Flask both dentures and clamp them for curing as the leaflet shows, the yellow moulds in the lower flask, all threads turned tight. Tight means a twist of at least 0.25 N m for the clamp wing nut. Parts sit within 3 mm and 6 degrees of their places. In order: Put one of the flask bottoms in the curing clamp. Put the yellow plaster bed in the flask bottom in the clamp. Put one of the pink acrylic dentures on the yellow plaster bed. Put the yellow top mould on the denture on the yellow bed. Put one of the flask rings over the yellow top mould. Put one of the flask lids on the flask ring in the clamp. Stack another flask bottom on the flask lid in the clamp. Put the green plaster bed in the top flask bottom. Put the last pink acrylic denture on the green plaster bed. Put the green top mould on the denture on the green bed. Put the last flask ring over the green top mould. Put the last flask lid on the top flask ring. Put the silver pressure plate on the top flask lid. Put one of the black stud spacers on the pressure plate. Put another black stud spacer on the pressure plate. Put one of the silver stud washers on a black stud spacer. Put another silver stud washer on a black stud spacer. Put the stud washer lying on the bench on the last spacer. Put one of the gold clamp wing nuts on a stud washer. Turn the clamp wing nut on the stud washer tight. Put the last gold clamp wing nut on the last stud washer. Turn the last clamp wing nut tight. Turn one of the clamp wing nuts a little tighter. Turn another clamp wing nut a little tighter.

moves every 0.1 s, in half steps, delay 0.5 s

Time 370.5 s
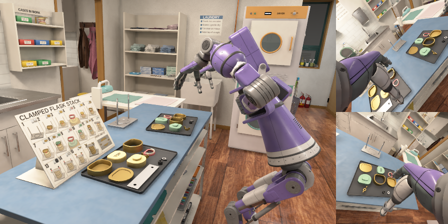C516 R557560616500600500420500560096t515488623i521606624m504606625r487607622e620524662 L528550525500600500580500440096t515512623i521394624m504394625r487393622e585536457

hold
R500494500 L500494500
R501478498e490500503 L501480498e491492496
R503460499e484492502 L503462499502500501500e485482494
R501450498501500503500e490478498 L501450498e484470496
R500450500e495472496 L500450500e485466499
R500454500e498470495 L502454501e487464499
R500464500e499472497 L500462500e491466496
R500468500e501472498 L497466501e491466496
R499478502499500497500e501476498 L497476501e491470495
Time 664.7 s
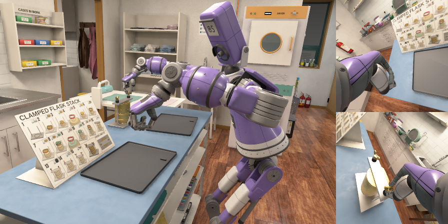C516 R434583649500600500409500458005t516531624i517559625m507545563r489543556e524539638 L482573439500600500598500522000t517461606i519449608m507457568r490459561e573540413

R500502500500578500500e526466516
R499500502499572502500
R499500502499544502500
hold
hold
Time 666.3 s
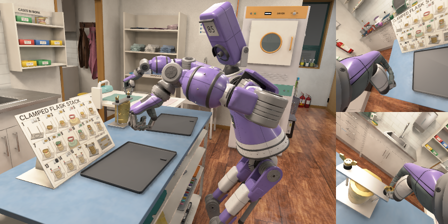C516 R435583649494600502404494528008t515530624i516562626m507545562r489543556e537533648 L482573439500600500598500522000t517461606i519449608m507457568r490459561e573540413

R514508497506504513500t500490500i500510500m500500505r500500505
R520508493504502512500i500505500m500499504
R515506495502500507500
R505502498501500503500r500500501
R500500500m500500501
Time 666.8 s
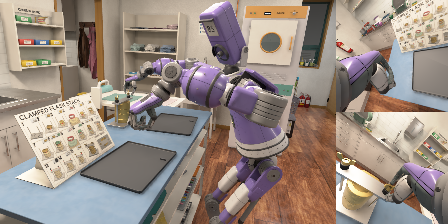C516 R436584649481598506407480531029t515517624i515577625m507544569r490540562e543534653 L482573439500600500598500522000t517461606i519449608m507457568r490459561e573540413

hold
R503500503
R515500512
R528500522
R538500513
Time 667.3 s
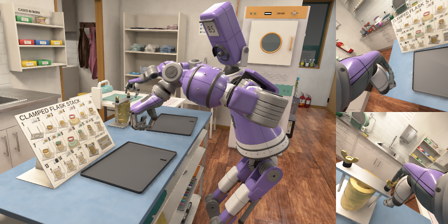C516 R439585649474596509409472531039t515509624i515584626m507543574r490540566e547536655 L482572439500600500598500522000t517461606i519449608m507457568r490459561e573540413

R543500495e536502518
R535500477
R521500463i500496500
R502500456
R485500456i501495500
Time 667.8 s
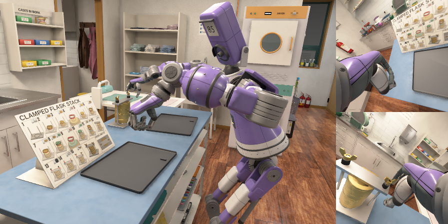C516 R443585651474596509409472531040t515509624i515586626m507543574r490540566e552538658 L482573439500600500598500522000t517461606i519449608m507457568r490459561e573540413

R468502466
R456502481
R454502504
R461502524
R477502538i501503500e491492495
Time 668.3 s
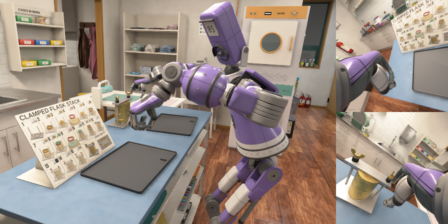C516 R449585644474596509409472532040t515509624i514585625m507543574r490540566e553537658 L482572439500600500598500522000t517461606i519449608m507457568r490459561e573540413

R495500545i500505500
R516500543i500505500
R531502536i499506500
R540500518
R545500500i498501500
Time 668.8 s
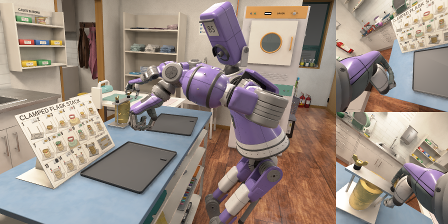C516 R438585643474596509409473531037t515509624i516580625m507543574r490540566e545535654 L482573439500600500598500522000t517461606i519449608m507457568r490459561e573540413

R538500478i498498500
R527500463i498496500
R507500455i500495500
R488500454i501494500
R471500465i502494500
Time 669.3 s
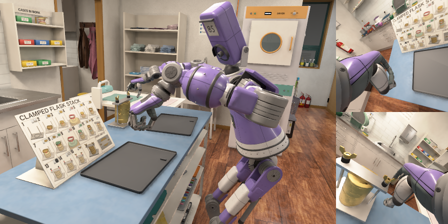C516 R445585651474596509409472531042t515509624i516589625m507543574r490540566e554537659 L482573439500600500598500522000t517461606i519449608m507457568r490459561e573540413

R459500478i502495500e458482482
R455500500
R459500518i502501501
R472502534i501503501
R489502545i500505501
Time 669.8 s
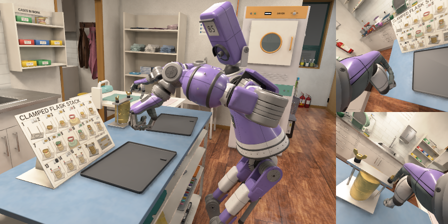C516 R448586642474596509409473532040t515509624i513584625m507543574r490540566e551537658 L482572439500600500598500522000t517461606i519449608m507457568r490459561e573540413

R511502545i499506500
R529502537i499506500
R540500520
R544498502
R541500484
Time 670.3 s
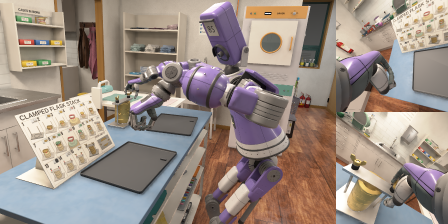C516 R438586645474596509409473531037t515509624i516580626m507543574r490540566e545535654 L482573439500600500598500522000t517461606i519449608m507457568r490459561e573540413

R530500467i499497499
R510500457i499495500
R491500456i500494500
R472500461i501494500e465482486
R461500474
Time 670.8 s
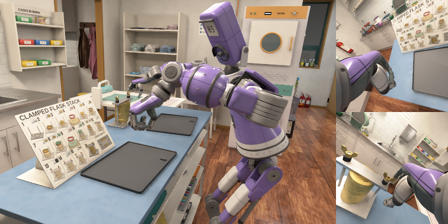C516 R447586651474596509409472531042t515509624i516589626m507543574r490540566e555538659 L482573439500600500598500522000t517461606i519449608m507457568r490459561e573540413

R455500493
R458502514i502501500
R470502533i501503501
R485502544i501505501
R506502545i500506501
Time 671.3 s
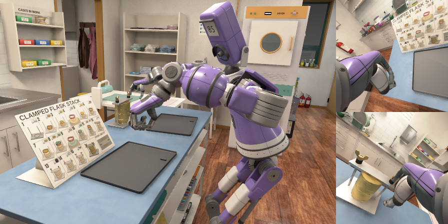C516 R446586641474596509409472532038t515509624i514582625m507543574r490540566e549536656 L482572439500600500598500522000t517461606i519449608m507457568r490459561e573540413

R525502540
R537500525i498504500
R545500507i498501499
R542500486
R530500471i499497499
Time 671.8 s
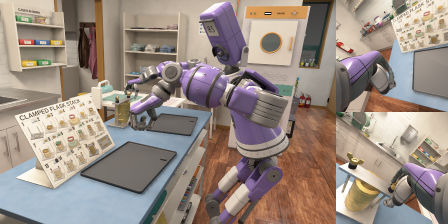C516 R438586647474596509409473531038t515509624i516581626m507543574r490540566e546536655 L482573439500600500598500522000t517461606i519449608m507457568r490459561e573540413

R513500460i499495500
R496500454i500494500e483490494
R477500459e467484485
R462500470i502495501e460486480
R457502490i502498501e460490480
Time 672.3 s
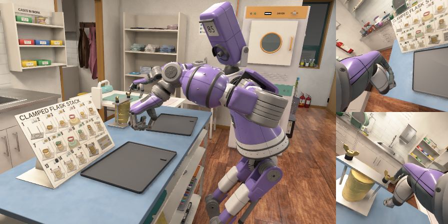C516 R448586650474596509409472531042t515509624i515589625m507543574r490540566e555538659 L482573439500600500598500522000t517461606i519449608m507457568r490459561e573540413

R456502509i503500501
R465502529i502502500
R480502541i501505500
R502502544i500507500
R522502538i499508500
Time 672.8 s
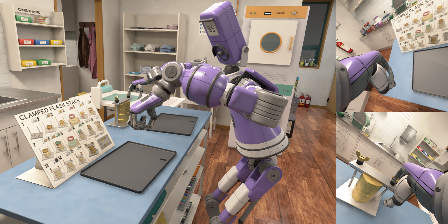C516 R444586641474596509409472532038t515509624i514581625m507543574r490540566e548536656 L482572439500600500598500522000t517461606i519449608m507457568r490459561e573540413

R520500527i498508500
Ri498505500
hold
Ri497499499
Ri497498499
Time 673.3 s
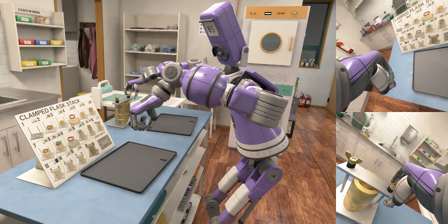C516 R439586648474596509409473530038t515509624i518581626m507543574r490540566e548536656 L482573439500600500598500522000t517461606i519449608m507457568r490459561e573540413

Ri497497499
Ri498496500
Ri499496500
Ri499495500
Ri499495500
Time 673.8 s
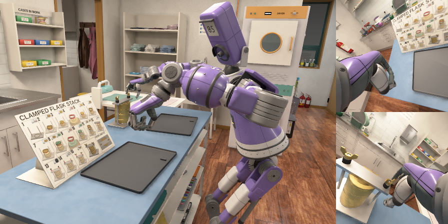C516 R441586650474596509409473531042t515509624i516589625m507543574r490540566e549536656 L482573439500600500598500522000t517461606i519449608m507457568r490459561e573540413

Ri499494500
hold
Ri499494500
hold
Ri499494500
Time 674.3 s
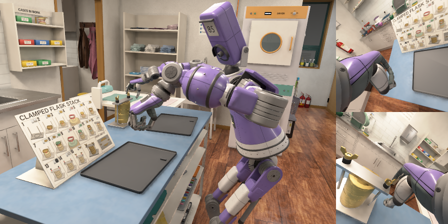C516 R441586650474596509409473531041t515509624i515587625m507543574r490540566e548536656 L482573439500600500598500522000t517461606i519449608m507457568r490459561e573540413

Ri500494500
hold
Ri500494500
R504490501t500504500i500498500
R504468501t500510500i500499500
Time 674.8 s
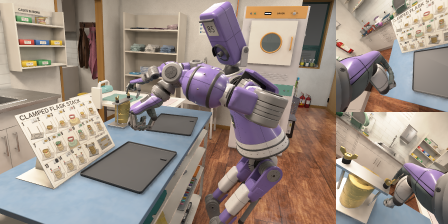C516 R441586650474596509409473531040t515509624i514586625m507543574r490540566e548536656 L482573439500600500598500522000t517461606i519449608m507457568r490459561e573540413

R502450501t500511500
R503444499t500510500i500499500
R501456498t500509500e503482497
R500478500t501503499i501491500m500500499r500500499
Rt500498500i500498500m499500500r500499500
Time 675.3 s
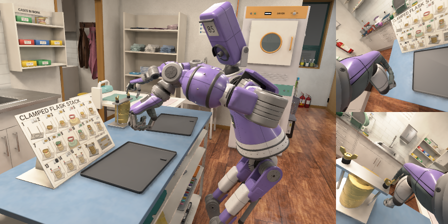C516 R441585650474596509409473531038t515511624i515585625m507543574r490540566e549536656 L482573439500600500598500522000t517461606i519449608m507457568r490459561e573540413

Rt500501500i500494500r500499500
Ri500492500m500500501r500500501
Ri500488500
Rt500504499i500495499m501500500r500501500
Rt502518496i502485497m500500497r500500497
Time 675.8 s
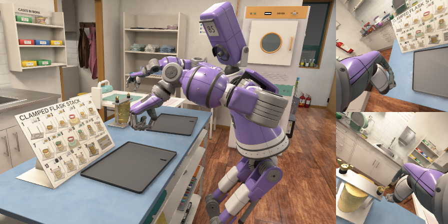C516 R441575650474596509409473531023t515524624i515580625m507543574r490540566e550533656 L482573439500600500598500522000t517461606i519449608m507457568r490459561e573540413

Rt500501500i500498500m500501500r500500499
Rt500494502i499503502m500500502r500500501
Rt499480504i499517504m499502517r500499509
Rt500475502i500525502m498519539r499503530
Rt500468499i503527499m496543547r498532552
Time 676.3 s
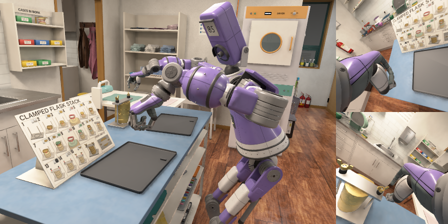C516 R441575651474596509409473531015t515526624i515570625m507543574r490540566e550533656 L482573439500600500598500522000t517461606i519449608m507457568r490459561e573540413

Rt500475498i504519498m498552533r497558546
Ri505514497m500539513r499557525
Rt500492498i503509498m501519501r500538504
Rm501513500r500516498
Rr500508498
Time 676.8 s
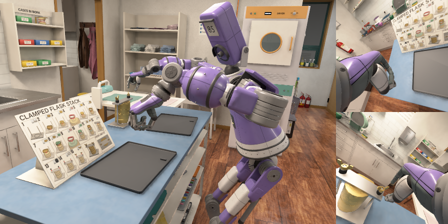C516 R441575651474596509409473531042t515511626i515586628m505551603r490539586e550533656 L482573439500600500598500522000t517461606i519449608m507457568r490459561e573540413

Rm500506500
Rt500501500i500495501m500500499r500499500
R496500500498490495500t500506501i500490501m500493499r500492500
R491502501497476490500t500511501i500486501m500488500r500487500
R489502502496470488500t500515501i500487500m500487500r500488500
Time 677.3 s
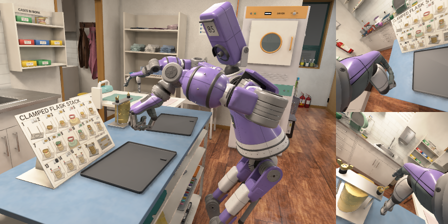C516 R441575651474596509409473531096t515489623i521606624m504603626r488604622e550533656 L482573439500600500598500522000t517461606i519449608m507457568r490459561e573540413

R488502504497468486500t500513500i500488500m500487500r500488500
R487500501499466485500t500512500i500488500m500488500r500488500
R487500499499466485500t500512500i501488500m500488500r500488500
R487500499499466485500t500512500i501488500m500488500r500488500
R487502501501468487500t500511500i500493500m500488500r500488500
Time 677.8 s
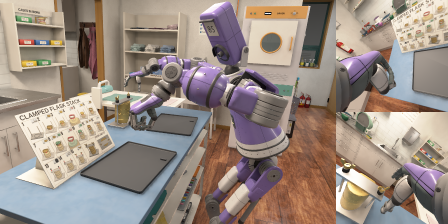C516 R440575650478597505405478521084t515497624i521593625m504597625r488596621e548532655 L482573439500600500598500522000t517461606i519449608m507457568r490459561e573540413

R487502501503466486500t500509500i500495500m500495500r500495500
R487502499503466486500t500502500i500497500m500495500r500495500
R491502496504476491500t500503500
Rt500503499i500497499
Rt499500500i500499500
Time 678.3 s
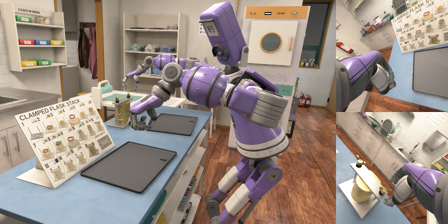C516 R437575651492600499401492490045t515516624i521574625m504578625r488578622e537533649 L482573439500600500598500522000t517461606i519449608m507457568r490459561e573540413

Rt500503500i500498500m500499500
Rt501510498i500495499m500497499
Rt500501500i500501500m499500500
R500504496m500501500
R503516482500504500500
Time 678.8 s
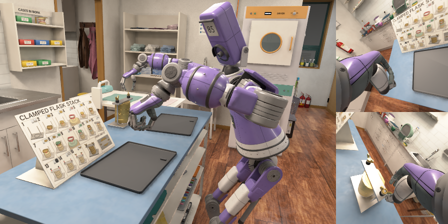C516 R435576650500600500405500470032t515523624i521570625m504571625r488571622e528534641 L482573439500600500598500522000t517461606i519449608m507457568r490459561e573540413

R503530471e520498516
R502536477t500499500e513502511
R502532490500502500500
R501522498
hold
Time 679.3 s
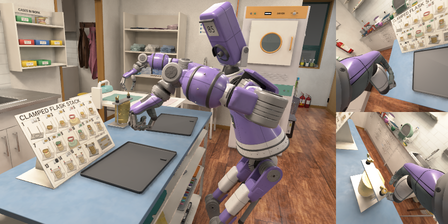C516 R435576649500600500404500471030t515525624i521570625m504570625r488571622e529534643 L482573439500600500598500522000t517461606i519449608m507457568r490459561e573540413

hold
Rt500501500r500499500
Rt500505500i500496500m500496500r500495500
hold
Rt500504500i500496500m500496500r500495500
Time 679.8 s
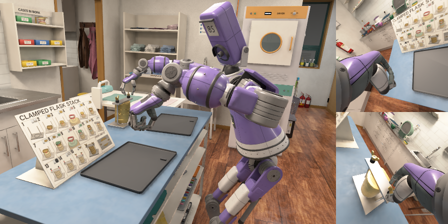C516 R436584646500600501404500473032t515524624i521570625m504571625r488571622e531535644 L482573439500600500598500522000t517461606i519449608m507457568r490459561e573540413

Rt500504500i500496500m500496500r500495500
Ri500496500m500496500r500495500
Rt500503500i500496500m500496500r500495500
Rt500503500i500496500m500496500r500495500
Rt500504500i500496500m500496500r500495500
Rt500504500i500495500m500496500r500495500
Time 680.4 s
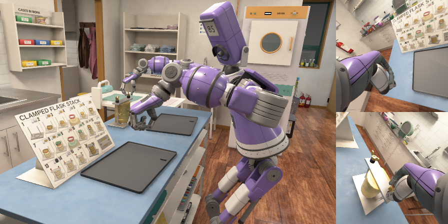C516 R436584646500600501404500473023t515528624i521566625m504567625r488565622e531535644 L482573439500600500598500522000t517461606i519449608m507457568r490459561e573540413

Rt500504500i500495500m500501500r500495500
Rt500504500i500495500r500495500
Rt500504500i500495500r500496500
Rt500504500i500495500r500499500
Rt500502499i500499499m500499499r500499499
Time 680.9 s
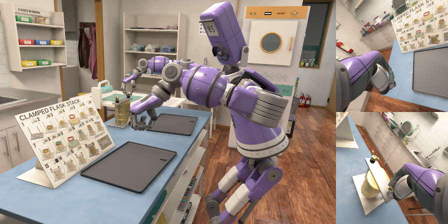C516 R436584646500600501404500473012t515534624i521560625m504561625r488557622e531535644 L482573439500600500598500522000t517461606i519449608m507457568r490459561e573540413

Rt501513495i499493497m500496499r500498499
Rt503524489i499487493m500493497r500496498
Rt503529486i498484492m500492497r501495498
Rt503527487
R498498499500512500500i499484493m500492497r501494498
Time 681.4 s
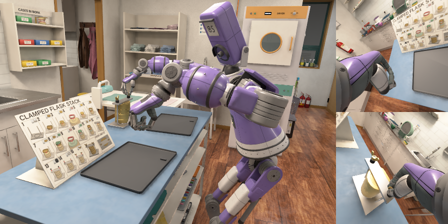C516 R436583645500600501404500473006t515538625i521554626m504562625r488554622e531535644 L482573439500600500598500522000t517461606i519449608m507457568r490459561e573540413

R497498501500528500500t504527487i503484493m500493497
R495498502499536502500
R495498502499538502500r501495498
R495498502500540500500
R495500502500540500500
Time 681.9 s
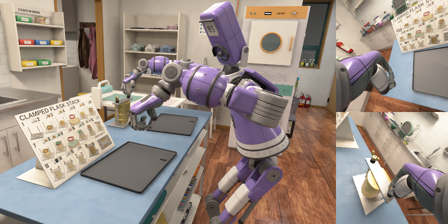C516 R436584645500600500404500474001t514540623i517553624m504560624r488553622e531535645 L482573439500600500598500522000t517461606i519449608m507457568r490459561e573540413

R497500503500540500500
R497498503500540500500
R497498503500540500500
R497500503500538500500
R497500503500540500500
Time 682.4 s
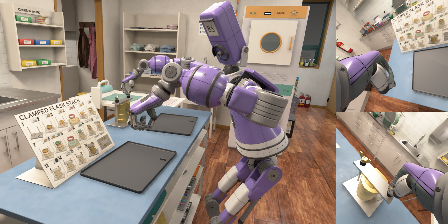C516 R434584645500600500400500507002t514539624i517552624m504559624r487554622e533531645 L482573439500600500598500522000t517461606i519449608m507457568r490459561e573540413

R496498505500540500500
R496500505500540500500r501492496
R496500505500540500500
R498498506500540500500
R499498504500538500500e477506476 Le500500500
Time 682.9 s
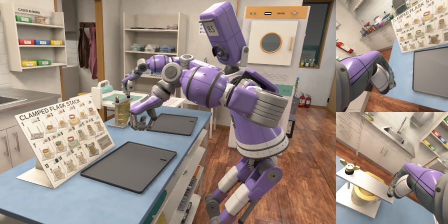C516 R433584645500600500409500542002t514539624i517552624m504560624r487555623e530528642 L482573439500600500598500522000t517461606i519449608m507457568r490459561e573540413

R498500506500540500500
R498500506498540499500
R499500504500540500500
R500500504500540500500
R500500504500540500500t507530486i503487494r501491496
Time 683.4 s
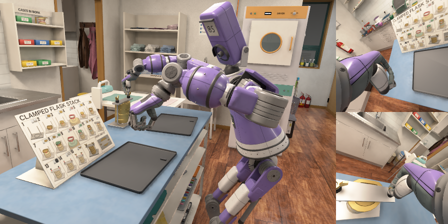C516 R432584646500600500430499571002t513539624i517551624m504560624r487555622e524528636 L482573439500600500598500522000t517461606i519449608m507457568r490459561e573540413

R500500504501540498500
R500500504501540498500i501491496r501491496
R500500506500540500500i497499500
R502500505500528500500
R504500501500512500500t509531485i498496498
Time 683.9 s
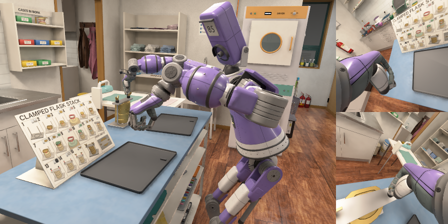C516 R431584647500600500460500592002t512538624i517550624m504560624r487556623e517530626 L482573439500600500598500522000t517461606i519449608m507457568r490459561e573540413

hold
Rt509530485i499493496r502489495
hold
hold
R504500501500502500500
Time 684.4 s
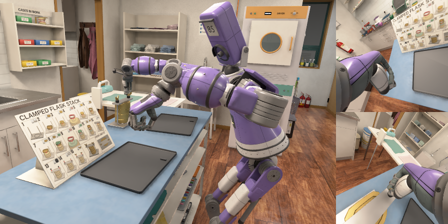C516 R431583648500600500488500599002t512538624i521550624m504560624r486558623e509536612 L482573439500600500598500522000t517461606i519449608m507457568r490459561e573540413

hold
Rt509529486r501491496
hold
Rt506520492i500495498m500495498r501494497
Rt501505499i500499500m500499500r500499499
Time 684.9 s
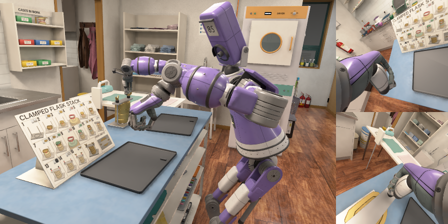C516 R431584648500600500489500599002t513539624i521551624m504560624r487557622e509536612 L482573439500600500598500522000t517461606i519449608m507457568r490459561e573540413

Rt500499500i500501500m500501500r500501500
Rt500499500i500502500m500501500r500501500
Rt500499500i500502500m500502500r500502500
Rt500499499i500503500m500502500r500503500
Rt500492499i500509500m500507500r500508500
Rt501486499i500515501m500513500r501508499
Rt502489500i500514501m500510500r501509499
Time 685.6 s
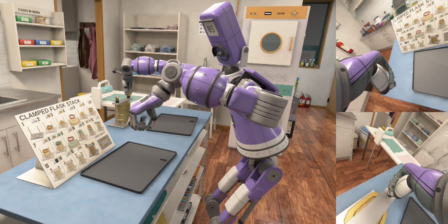C516 R431583649500600500490500600006t513536624i521552624m504562625r487558622e509536612 L482573439500600500598500522000t517461606i519449608m507457568r490459561e573540413

Rm500504501
Rt501499501m500498501
Rm500496500
hold
hold
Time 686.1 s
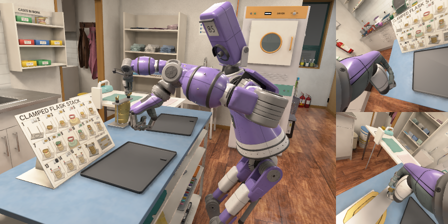C516 R431584648500600500490500600031t514525623i521567625m504574625r488568621e509536612 L482573439500600500598500522000t517461606i519449608m507457568r490459561e573540413

R500498500i500501500
hold
R500498500
R500496500
R499488497
R498468495500496500500
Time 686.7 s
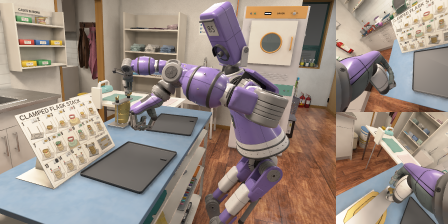C516 R431583648500600500490500599032t515523624i521570625m504571625r488571621e509536612 L482573439500600500598500522000t517461606i519449608m507457568r490459561e573540413

R496458488499490502500
R496472477499478504500
R496490471499468508500
R494496466496462509500e539468565
R492496454495454509500e537476553
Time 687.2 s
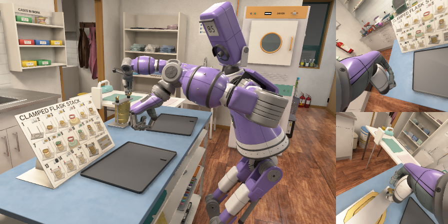C516 R431581648500600500489500599032t515523624i521571625m504571625r488571621e509535611 L482573439500600500598500522000t517461606i519449608m507457568r490459561e573540413

R490498443494446510500e536486550
R489498440494442510500e534494545
R489500444492442510500e527500536
R487496444490442509500
R487498444488442508500
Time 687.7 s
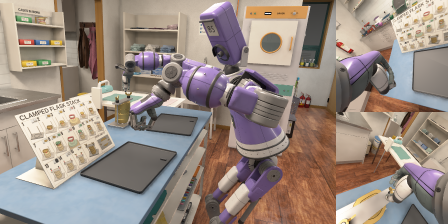C516 R430576641494600498464500593032t515523624i521571625m504571625r488571621e518526626 L482573439500600500598500522000t517461606i519449608m507457568r490459561e573540413

R487500444489444506500
R487500450489450506500
R491500473492470503500
R497500492
hold
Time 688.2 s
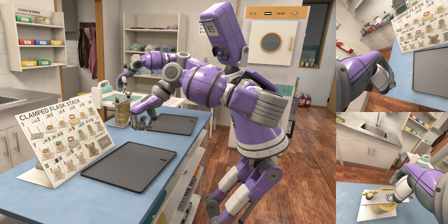C516 R426575624489599486420500560032t515523624i521571625m504571625r488571621e525526636 L482572439500600500598500522000t517461606i519449608m507457568r490459561e573540413

R500500500500500500500
hold
hold
R497510490510492495500
R493518480523484492500
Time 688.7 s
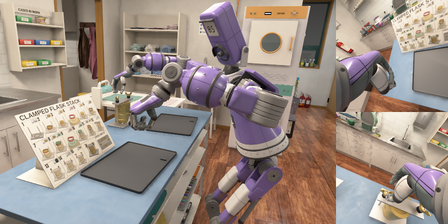C516 R424575615492597477406500534032t515523624i521571625m504571625r488571621e525529637 L482573439500600500598500522000t517461606i519449608m507457568r490459561e573540413

R489520474529482492500
R490520477526484493500
R493530484519488495500e486498475
R497534492510494497500
R499522497504498500500
hold
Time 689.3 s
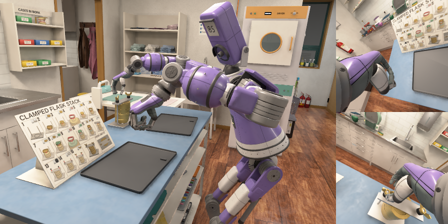C516 R423577613497599488404500527032t515523624i521571625m504571625r488571621e521529632 L482573439500600500598500522000t517461606i519449608m507457568r490459561e573540413

hold
hold
Rt500505500i500496500m500496500r500496500
hold
Rt500505500i500496500m500496500r500496500
